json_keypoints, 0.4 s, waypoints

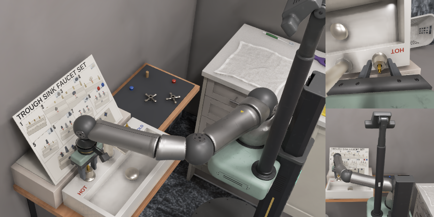R 455 497 117, 0 0 -100, 7 100 0, 46. Camera -207 1254 1382, 33 -64 -69, -85 -52 7
{"arm": {"points": [455.4, 497.1, 236.9, 453.1, 464.5, 116.8, 457.8, 530.2, 117.0]}}

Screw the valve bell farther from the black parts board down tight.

{"arm": {"points": [455.9, 496.7, 237.7, 478.9, 473.7, 117.6, 432.6, 520.5, 117.8]}}
